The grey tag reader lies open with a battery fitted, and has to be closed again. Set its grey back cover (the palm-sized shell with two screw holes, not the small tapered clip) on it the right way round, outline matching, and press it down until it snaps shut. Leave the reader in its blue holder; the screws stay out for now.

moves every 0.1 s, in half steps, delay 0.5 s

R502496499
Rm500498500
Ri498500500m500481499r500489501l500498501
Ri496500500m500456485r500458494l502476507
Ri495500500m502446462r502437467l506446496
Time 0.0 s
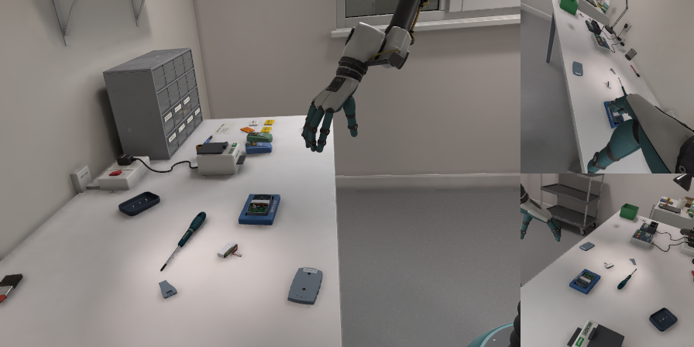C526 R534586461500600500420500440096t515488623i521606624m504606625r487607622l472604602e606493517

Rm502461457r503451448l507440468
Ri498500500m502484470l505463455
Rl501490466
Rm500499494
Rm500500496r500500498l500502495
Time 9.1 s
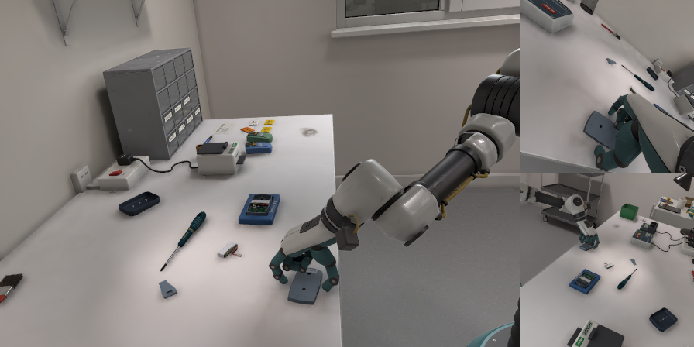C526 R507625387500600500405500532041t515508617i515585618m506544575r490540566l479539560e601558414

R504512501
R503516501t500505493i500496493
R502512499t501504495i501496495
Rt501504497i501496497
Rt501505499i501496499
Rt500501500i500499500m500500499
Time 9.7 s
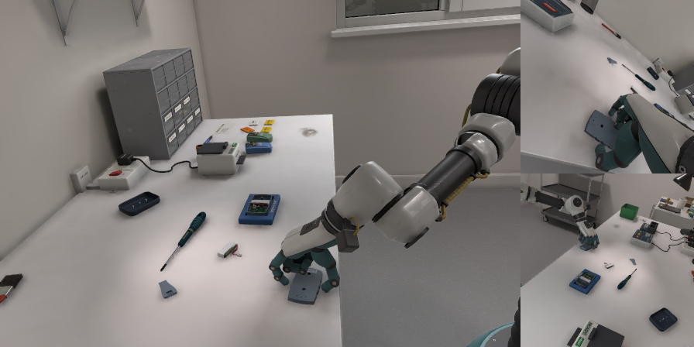C526 R507625387500600500405500532039t515510615i515583616m506544575r490540566l479539560e600558414

Rt500504500i500496500m500500497r500500498l500500498
Rt500507499i501493499r500500497l501500497
Rm500500497r500500497
Rt501508498i501492498m500500497r500500497l501501497
R504496501m500500497r500500497
R504486501m500500497r500500497l500500498
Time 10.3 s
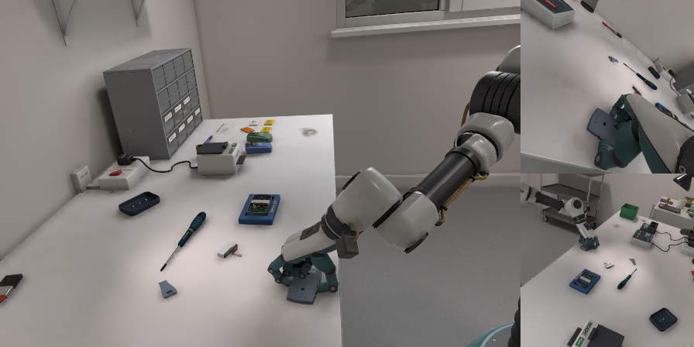C526 R506628387500600500405500532029t516517607i516578608m506544574r490540566l479539560e599557414

R501466504m500500497r500500497l500500498
R500438508
R496424526t499507498m500500497r500501497l500501498
R489422547
R481442573500498500500m500500497l500501498
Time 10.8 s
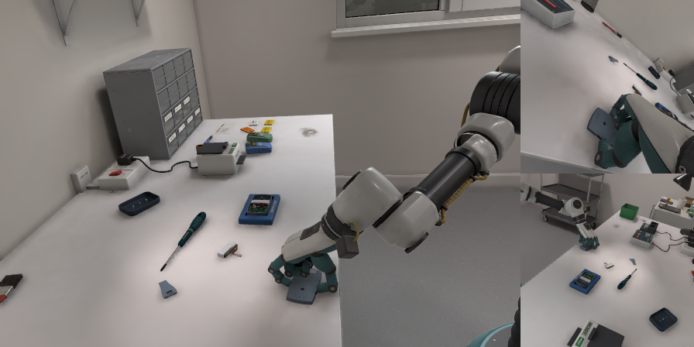C526 R507628387500600500405500532028t516518607i516578608m506544569r490540562l479540555e600557414

R473466594500496500500m500501498r499501499
R470486607500494500500
R469496610500494500500
R470496612500494500500r500502499
R468496612500494500500
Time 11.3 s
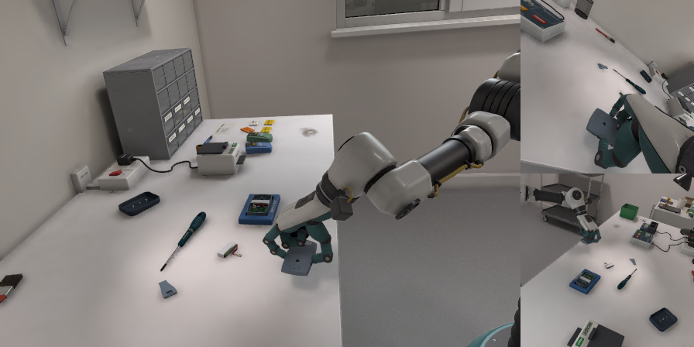C526 R505613393500600500405500532028t516518607i516578608m506544565r491541557l479541552e602561419

R469494610500494500500
R469494610500494500500
R470496607500494500500
R469496610
R474496598501496502500
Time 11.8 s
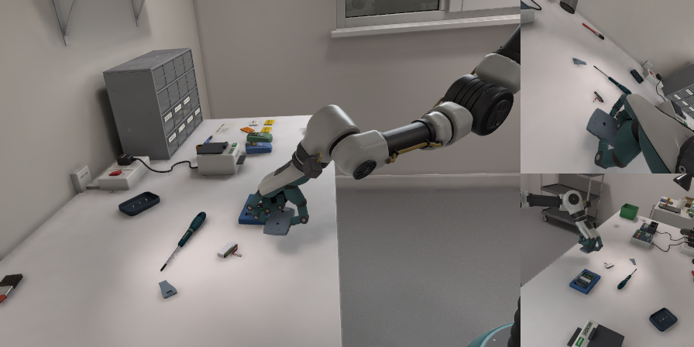C526 R497611419500600500404500527028t516518607i516578608m506545563r490542556l478541551e598564437

R480496577501496502500
R489496547
R496494522
hold
hold
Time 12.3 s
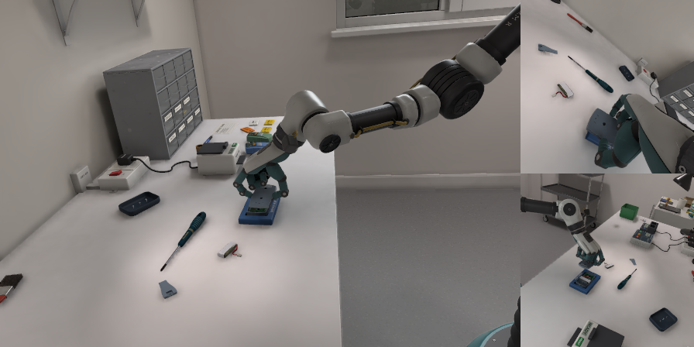C526 R489611446500600500403500523028t516518607i516578608m506545563r490543556l478541551e593560454

hold
hold
hold
hold
R504514499500496500500
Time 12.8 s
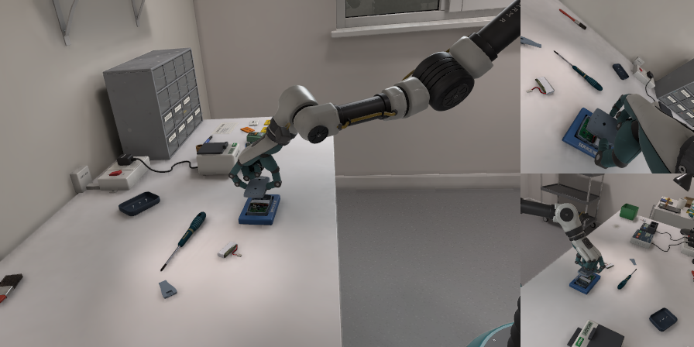C526 R486611455500600500402500521028t516518607i516578608m506545563r490543556l478541551e591557460

R506530498500494500500
R506540498
R504534499
R503524501
R504516501
R504510499
R504510499
hold
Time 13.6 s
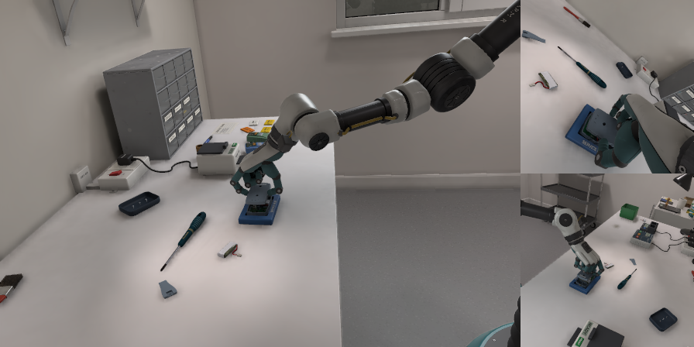C526 R487616455500600500402500519028t516518607i516578608m506545563r490543556l478541551e591558458

hold
hold
Rt499505499i501493499
Rt500502500i501498500
Rt500499500i500501502
